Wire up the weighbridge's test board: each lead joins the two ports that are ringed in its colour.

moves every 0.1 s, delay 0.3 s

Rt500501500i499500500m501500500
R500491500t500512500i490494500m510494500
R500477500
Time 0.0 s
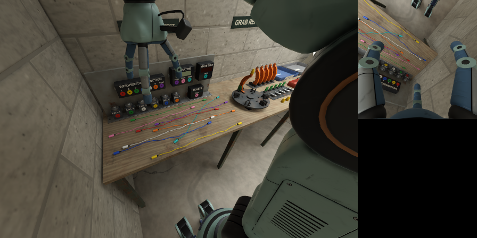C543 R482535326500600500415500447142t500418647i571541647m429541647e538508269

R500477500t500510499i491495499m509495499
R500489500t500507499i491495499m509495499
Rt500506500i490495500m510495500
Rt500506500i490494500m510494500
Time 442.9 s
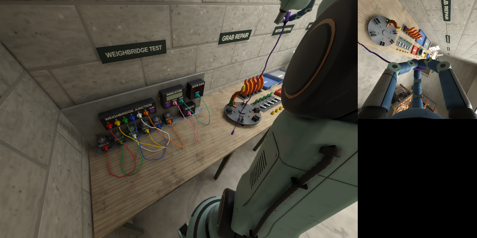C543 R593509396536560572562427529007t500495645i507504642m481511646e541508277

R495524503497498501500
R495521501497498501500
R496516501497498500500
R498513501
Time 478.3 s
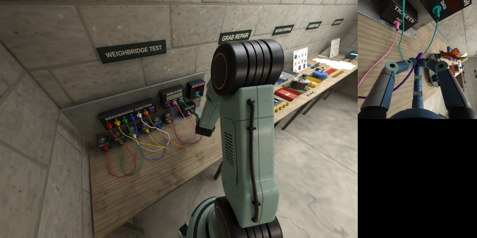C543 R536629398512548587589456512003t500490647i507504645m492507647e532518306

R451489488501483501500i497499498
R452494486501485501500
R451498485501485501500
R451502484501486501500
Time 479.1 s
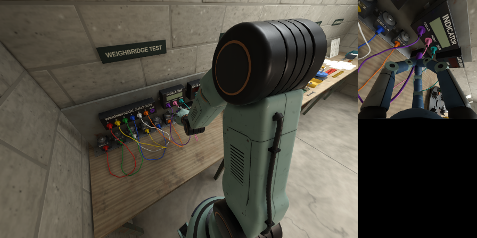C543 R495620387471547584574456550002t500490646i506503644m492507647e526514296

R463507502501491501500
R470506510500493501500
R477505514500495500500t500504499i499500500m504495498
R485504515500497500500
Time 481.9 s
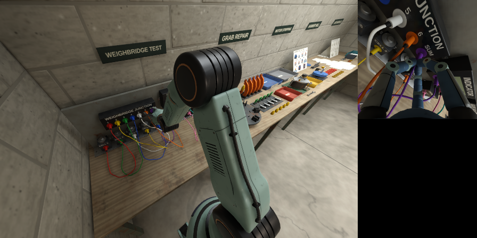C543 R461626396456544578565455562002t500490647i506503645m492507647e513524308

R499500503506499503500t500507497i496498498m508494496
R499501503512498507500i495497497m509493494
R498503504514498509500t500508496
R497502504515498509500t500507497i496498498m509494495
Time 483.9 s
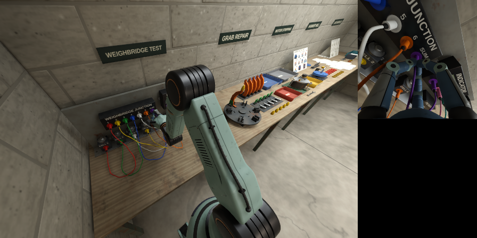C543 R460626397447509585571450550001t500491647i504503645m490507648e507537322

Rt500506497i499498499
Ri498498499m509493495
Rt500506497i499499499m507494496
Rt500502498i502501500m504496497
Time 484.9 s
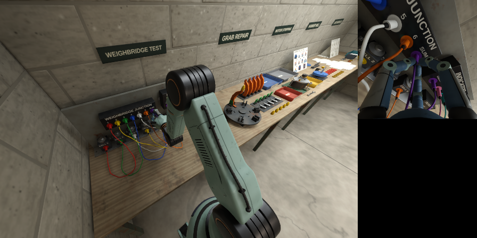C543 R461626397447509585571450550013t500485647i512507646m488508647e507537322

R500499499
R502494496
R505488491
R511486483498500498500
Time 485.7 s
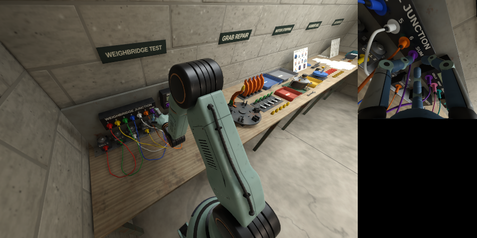C543 R464621391447511584570450551021t500481647i516509647m484509647e509532317

hold
R500501500
hold
hold
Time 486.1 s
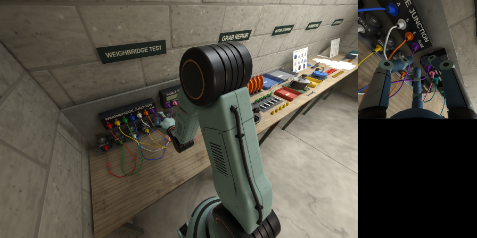C543 R472619379448521583568451555021t500481647i516509647m484509647e516522307

R510496503498501499500t500495500i505503500m495503500
R521493506497502498500t500483500i516509500m485509500
R530490508495502497500t500482500i516509500m484510500
R535489509494503496500m488507500
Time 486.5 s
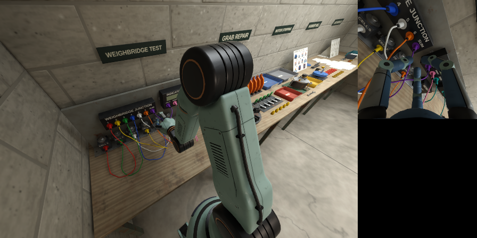C543 R474618379449522583568452555023t500480647i516510647m483509647e518521305

R541486511493504496500
R545485512493504496500
R547484513492504496500
R546485513492504496500
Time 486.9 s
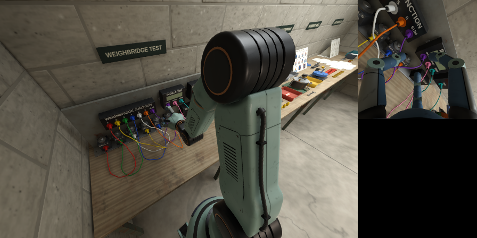C543 R488614383453532583568453556058t500463647i532518647m468518647e528515297

R546485513492504495500
R546485513492504496500
R545485513492504496500
R543486512493504496500
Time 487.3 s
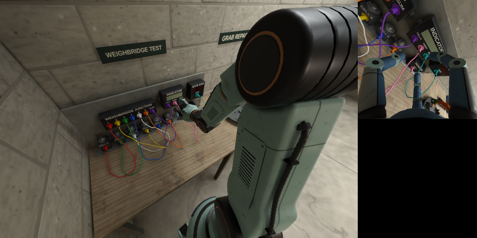C543 R509608389460544580568455558059t500462647i532519647m467519647e536510287

R537488510494504496500
R531490509494503497500
R524492507495502498500
R518494505497502499500
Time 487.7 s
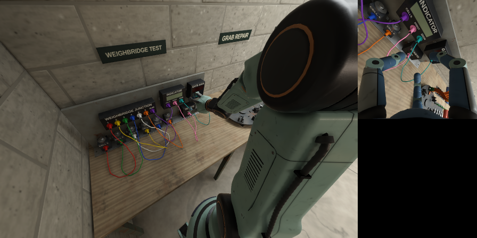C543 R525603393466553578569458559059t500462647i532519647m467519647e539509283

R509497503
hold
hold
hold
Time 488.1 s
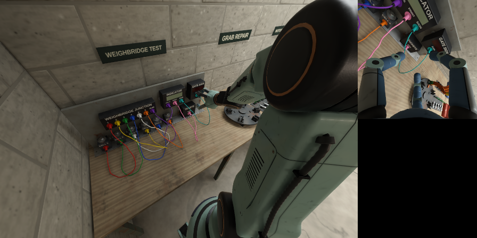C543 R535600396470559575569460560059t500462647i532519647m467519647e540509282

hold
hold
R499500499
hold
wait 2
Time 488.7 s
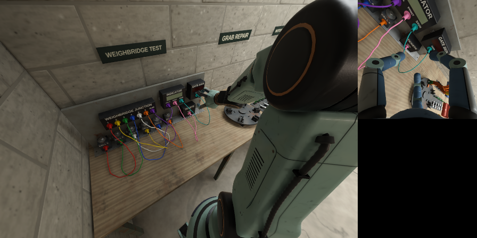C543 R535600396470559575570460559059t500462647i532519647m467519647e540509282

hold
hold
hold
hold
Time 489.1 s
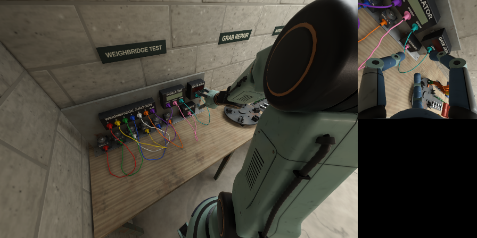C543 R535600396470559575570460559059t500462647i532519647m467519647e540509282

hold
hold
hold
hold
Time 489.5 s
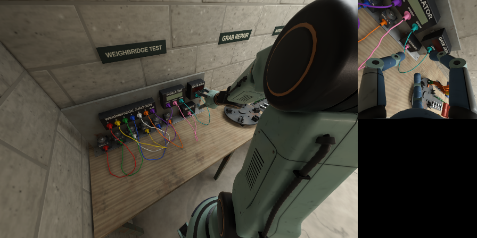C543 R535600396470559575570460559059t500462647i532519647m467519647e540509282

done
